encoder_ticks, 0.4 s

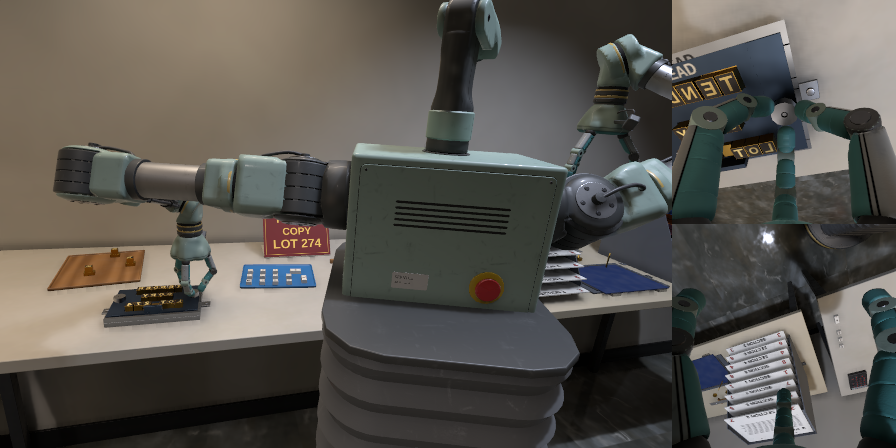R joints 144 68 -105 111 -125 157 100, 326 -383 412, 0 0 -100, 51 86 0, 142, tips 0 -82 147, 71 41 147, -71 41 147. L joints 69 94 -89 110 -120 83 -61, 307 536 51, 1 0 -100, 58 -81 0, 23, tips 0 20 145, 20 -7 145, -16 -7 144. Torso joints 411. Base. Camera -565 120 519, 96 6 -29, 8 -99 6
3692,2826,856,3308,629,3830,3190,142,0,-82,147,71,41,147,-71,41,147,2829,3117,1035,3302,680,2993,1356,23,0,20,145,20,-7,145,-16,-7,144,411,0,0,2048

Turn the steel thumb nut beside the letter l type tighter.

3692,2826,856,3308,629,3830,3190,142,0,-82,147,71,41,147,-71,41,147,2833,3119,1044,3304,680,3010,1346,28,0,22,146,20,-10,146,-19,-11,146,411,0,0,2048
